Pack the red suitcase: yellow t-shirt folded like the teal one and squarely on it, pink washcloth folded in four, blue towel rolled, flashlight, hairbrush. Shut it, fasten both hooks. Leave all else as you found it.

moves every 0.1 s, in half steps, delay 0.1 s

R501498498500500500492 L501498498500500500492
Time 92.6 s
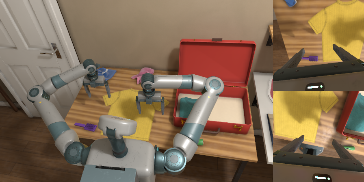C546 R492781470500600500599500486128e575725460 L406782513500600500599500486128e333728472

R472504497 L500504510
R429514494500502500492 L499512527500502500488
R388524493 L499522544500504500500
R368530492500504500491 L497528550500504500492
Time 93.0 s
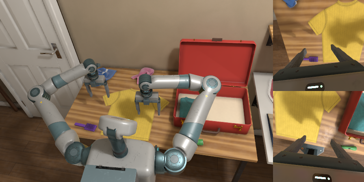C546 R486782469500600500599500486112e572725462 L406783515500600500599500486111e333728472

R368530492500504500500 L499530552500504500500
R373530492502504501492 L498528549502504501491
R379530491502504501500 L499528547
R384532490502504501492 L501528546503504500492
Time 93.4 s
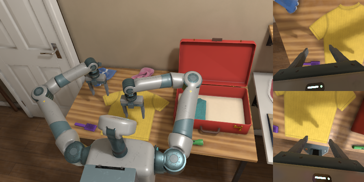C546 R464787469501600500599499484095e550724472 L405788524500600499599500484094e336731475

R390532492 L502528544
R395532493500502503491 L501530541503502500492
R402530493500502503500 L500530540502502501500
R406532494500502503492 L499530537502504501491e519510515
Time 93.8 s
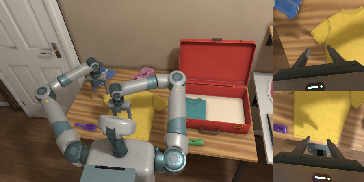C546 R445793468501600500598499482078e531726477 L405793532500600500598500482078e339734478

R414532495502502501500 L502530534
R416532494502502501491 L500528533500502500492
R425532493 L500530530
R429532494502502501492 L501530528500502500491
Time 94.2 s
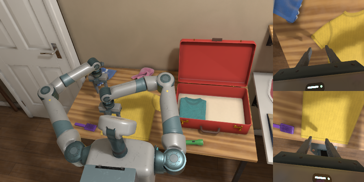C546 R430799467501600500598499481061e516729479 L405799538500600499598500480061e342736480

R436532494502502501500 L501532526
R442532496502502501492 L502532524503502500492
R449532494 L501532521
R455534496499502502491 L501532518503500500492
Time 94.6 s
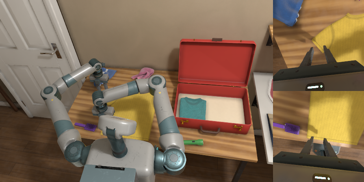C546 R420804467501600500598499480045e504732479 L405804543500600500598500479044e345739482

R462532497 L501532516
R470532497 L503532512
R475534496502500501500e476520499 L504532511500502500500
R480534497e478516499 L503532510
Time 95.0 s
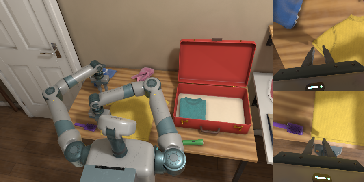C546 R413810466500600499598500479036e497736479 L405810545500600500598500480036e346742484

R481534498 L501532508
R484534498 L500534507
R490536497 L501536506
R492536497 L502536504
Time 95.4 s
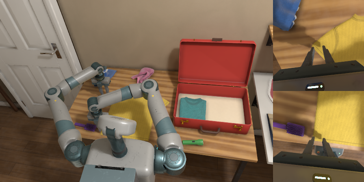C546 R410816466500600500598500479036e494739478 L405816547500600500598500479036e347745485

R495528496 L502526501
hold
L501504498
R501500498
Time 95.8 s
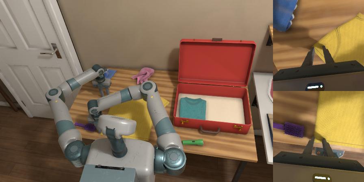C546 R409821466500600500598500479036e492742479 L405821548500600500598500479036e347748485

hold
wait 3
R502496497 L502494497
L504494495
hold
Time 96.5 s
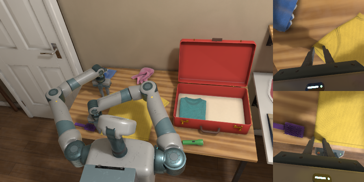C546 R409821466500600500598500479036e492742479 L405821548500600500598500479036e347748485

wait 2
L501498498
R501504498 L501504498
R501508498 L501510498
R501514498 L501516498
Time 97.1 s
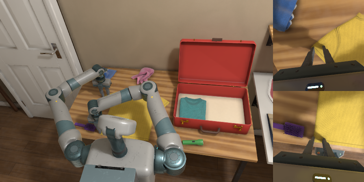C546 R409821466500600500598500479036e492742479 L405821548500600500598500479036e347748485

R501514498 L501516498
R502512497 L501514498
L501512498
R501508498 L501508498
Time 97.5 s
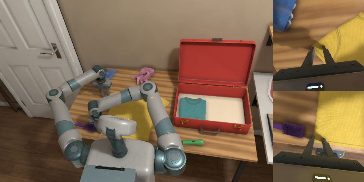C546 R409822466500600500598500479036e492743479 L405822548500600500598500479036e347749485

R501506498
R501504498 L501506498
hold
hold
L501504498
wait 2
R504502498500500500495 L502504497500500500495
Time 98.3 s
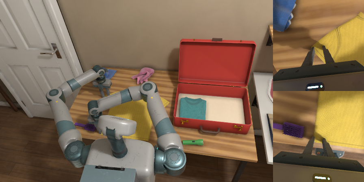C546 R409822466500600500598500479036e492743479 L405822548500600500598500479036e348749485

hold
R507504498500500500495 L505504496500500500490
R508504496 L508504496
R510502497502500501495 L509504494500500500496
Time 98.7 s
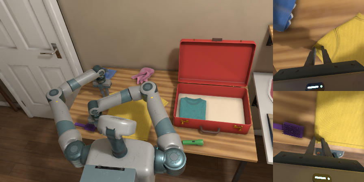C546 R409822466500600500598500479026e492743479 L406822548500600500598500479025e348749485

R510502497 L511504496
R510504497500500500495 L511504496500500500495
R510504497 L511504496
R511504496500500500495 L509504494500500500494
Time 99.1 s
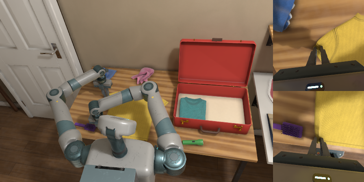C546 R410822466500600500598500479015e493743479 L407822547500600500598500479016e348749486

R511504496 L509506494
R511504496500500500497 L509506494500500500497
R510504497 L511504496
R510504497500500500495 L511504496500500500495
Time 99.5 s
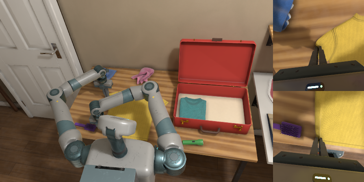C546 R412822466500600500598500479006e494743479 L408822547500600501598500479006e349749486

R510504497 L511506496
R510504497
R508504496 L508504496
L505504496
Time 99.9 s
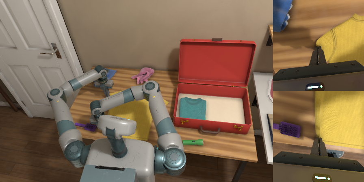C546 R412822465500600500598500479004e495743479 L409822547500600501598501479003e349749486

L505504496498500499500
L502506497
hold
R504504498
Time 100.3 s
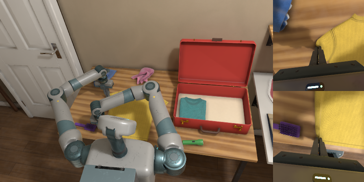C546 R413822465500600500598500479004e496743479 L409822547500600500598500479003e350749486

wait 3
R504496498500500503500 L505484496501500506500
R506488499501500508500 L508464496503500510500
R507482498503500512500 L514446495503500512500
R508478496504500515500 L515438494504500515500
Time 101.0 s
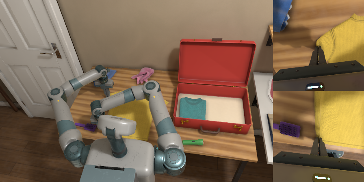C546 R413822465498600500598502479004e497743480 L410821547498600501598502479003e351748487

R508478496504500515500 L519440492504500515500
R508480496502500514500 L520444493502500517500
R508482499502500514500 L525448494501500516500
R510482497504500515500 L530448493502500514500
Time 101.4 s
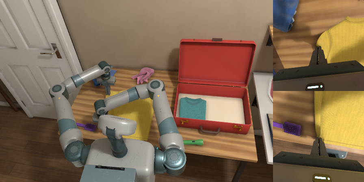C546 R414818465490599502597510479004e503742481 L412811546490599503597511479003e355742488

R512482497502500517500 L537450491504500515500e552464514
R514482495502500517500 L544454488504500515500e558462514
R516486495504500515500 L547458488504500515500e564466516
R516486492504500515500 L550462487504500515500
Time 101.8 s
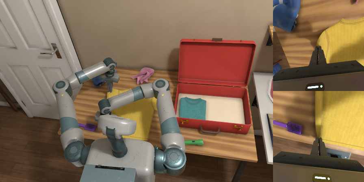C546 R416816465481598504596519479004e511743481 L418803545481598504596519479003e363736491

R516488495504500515500 L552468487504500515500
R518488493504500515500 L555472487504500515500
R519490495504500515500 L558476486504500515500
R520492493504500515500 L561478486504500515500e578474509
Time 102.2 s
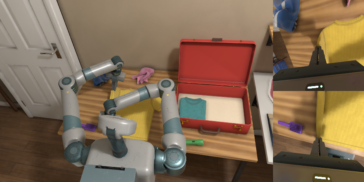C546 R418814464473596506594528480004e518744482 L426798543473596506594528480003e373732493

R519494495502500514500 L562482484504500515500e586462505
R519494495502500514500 L562486484504500515500
R519496495504500515500 L562492484504500515500
R519498495504500515500 L562500484504500515500e589486502
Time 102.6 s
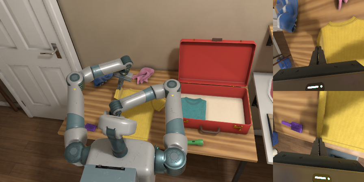C546 R421813464465594507591535480004e526746481 L436795541465593507591536480003e386726494

R519500495504500515500 L561506486504500515500e592482497
R519500495504500515500 L561508486504500515500e592486494
R519502495504500515500 L559512485505500514500
R518502493504500515500 L556514485505500514500
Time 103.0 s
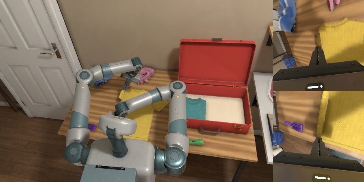C546 R425813463457590509588544481004e534750481 L446795539457590509588544481003e401723493

R516504495504500515500 L554518485504500515500
R515504494504500515500 L552522487504500515500e589516492
R515506496504500515500 L550528487504500515500e592510487
R514508495504500515500 L547532488504502515500e589514485
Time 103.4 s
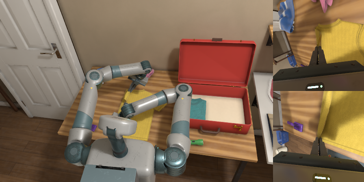C546 R427813463450586511584551482004e542755479 L455799537449586510584552482003e414725493

R512510494504500515500 L540536490504502515500e581528489
R511512496504500515500 L536540489504500515500e576540490
R508510496504500515500 L529542492505500514500
R505512496502500514500 L523544493505500514500
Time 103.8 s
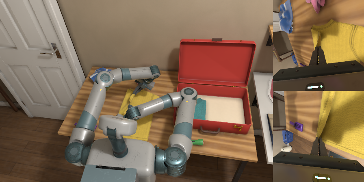C546 R430815462443581513579559483004e549761477 L463805535442581512579559483003e428728491

R505510496504500515500 L520546493505502514500
R504512495504500515500 L516548495504500515500
R502514497504500515500 L514550495504500515500
R502514497502500514500 L511548496504500515500
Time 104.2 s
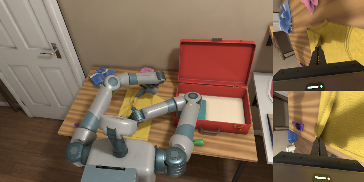C546 R431817462436576514574565484004e555769474 L467812534436575514574566484003e437735489

R500510497502500511500 L505534496
Re517510490 L500518497
hold
hold
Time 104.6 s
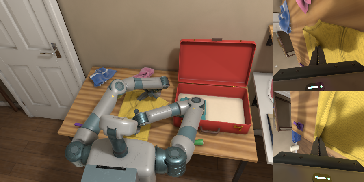C546 R432819462431571515569571485004e559775471 L468819534431571515569571485003e443742488

hold
hold
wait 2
R496500499 L496500499
hold
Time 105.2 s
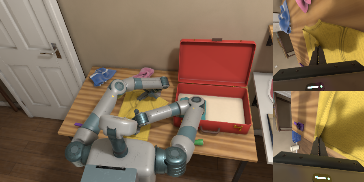C546 R431819462431571515569571485004e559774472 L468819534431571515569571485003e443742488

R496500499
hold
L497498498
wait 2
R493498500 L493498500
R490498500 L490496500
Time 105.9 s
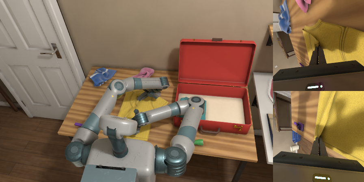C546 R431819462431571515569571485004e559774472 L468819534431571515569571485003e443742488

R487496500 L487496500
R487496500500500500510 L487494500500500500510
R486494502500500500506 L487492500500500500507
R486492502500500500513 L487490500500500500511
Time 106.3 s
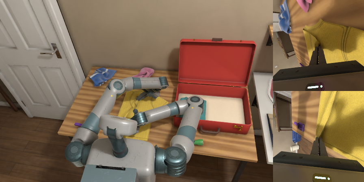C546 R430819462431571515569571485007e558774472 L466819535431571515569571485009e441742489

R486490502 L484490501
R487488500501500498516 L484488501500500500515
R487488500 L486488502
R487490500500500500510 L489490502500500500510
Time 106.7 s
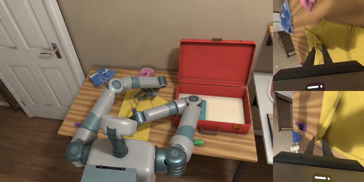C546 R428817462431571515569571485030e555773473 L464817535431571515569571485030e439740489

R489488502 L490488500
L494492498
R498492499 L498492499
R505494496 L505494496
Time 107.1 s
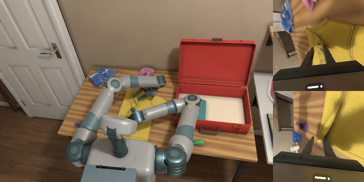C546 R426816463431571515569571484040e554772474 L463816535431571515569571485040e437739490

R512496494 L512496494
R519498495 L520498493
R525498494 L526498492
R529498492 L529496492
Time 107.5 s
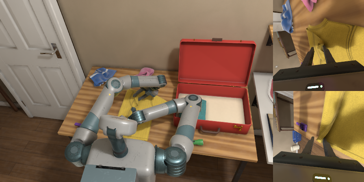C546 R428815462431571515569571485040e555772474 L464816535431571515569571485040e439739489

R530496490 L529496492
R529496492 L526494492
R526490492501500496500 L526490492500500497500
R525484494499500492497 L523482493498500493497
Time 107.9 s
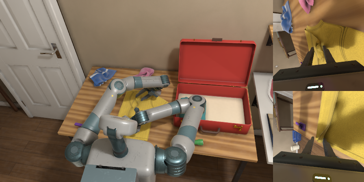C546 R433815461431571515569571485040e561772471 L469815534431571515569571485040e444741487

R523472493498498486500 L522472494498500486500
R520464493496500482500 L520460493496500482500
R520452493494500478500e485400514 L520452493497500478500
R519450495495500476500e482392511 L520448493495500476500
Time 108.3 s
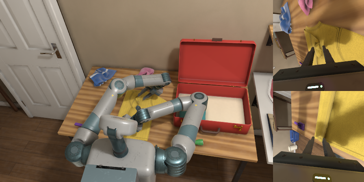C546 R437811461435575514573566484037e562764472 L474812533435575514573567484037e444738487

R514460495496500482500e485416506 L514460495496500482500
Re493458502 L508478496
R502492497
hold
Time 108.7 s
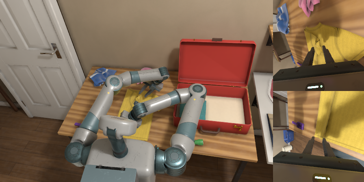C546 R440805460444582512580558483037e559750474 L476805532443582512580558483037e440733488

hold
L497498498501500498500
hold
hold
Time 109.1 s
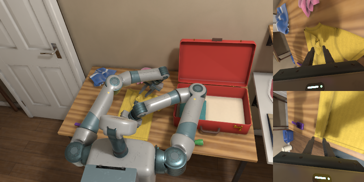C546 R440805460444582512580557482037e559749474 L477805532444582512580558482037e439733488

hold
R502500497499500494500 L479500501497500490497
R508502496499500492500 L459502504496500479496
R511504496498500489500 L441504508493500470500
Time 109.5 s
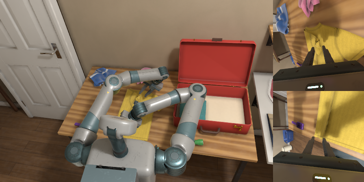C546 R440805460444582512580557482037e559749474 L476805532445582512581557482034e438732488

R514506495498500489500 L438508508493500467500e377484530
R515504496498500489500 L442510506493500470500
R519504495497500488500 L449512504493498470497
R519504495497500488500 L455514503493498472500
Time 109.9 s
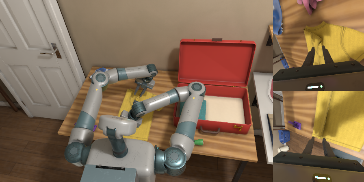C546 R442806459449585511584552482037e558746474 L467807534460591509589541481033e418729493

R518504493497500488500 L456516505493498472500
R519506495498500486500 L459522504495500474500
R519506495496500485500 L460528503495500474500
R520506493496500485500 L463534502495500476500
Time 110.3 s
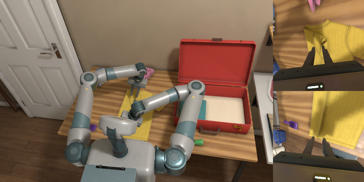C546 R446807459455589509587546481037e557743474 L460809535475597505594526480030e401730495

R522504494496500485500 L466536502494500478500
R523504493496500485500 L473534502496500482500
R523506493498500483500 L480532500496500485500
R523506493498500483500 L493522500
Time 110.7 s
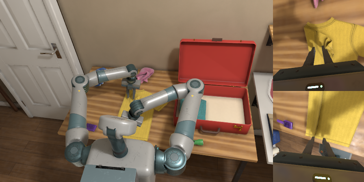C546 R449808458463593508591538480037e555740474 L454816536487599503597513479030e387735496

R523506493498500483500 L504516498
R525506494496500485500 L518510496
R523506493496500485500 L528508493e529504505
R523506493496500485500 L533504493
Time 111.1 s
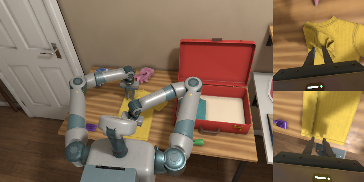C546 R453809457472596506594528480037e553737474 L454819536491600502597509479030e385738496

R522504494496500485500 L533504493
R522504494496500485500 L536502492
R522506494496500485500 L536502492500500497500
R523506493496500485500 L537500491
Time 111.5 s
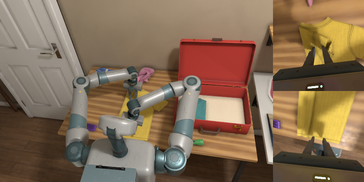C546 R457810456480598504596520479037e551734475 L459820535491600502597509479030e390738497

R523506493496500485500 L539500492499500494500
R523504493496500485500 L540500490499500494500
R522506494498500486500 L543500490498500493500
R522506494498500486500 L546500489499500492500
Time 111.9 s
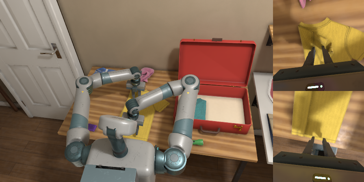C546 R461811455489599502597511479037e549733475 L465820534494600501598507479030e394739497

R522506494498500486500 L546500489499500492500e529506502
R522506494498500489500 L547500491500500493500
R523506493497500490500 L548498489499500494500
R523506493499500492500 L551498489
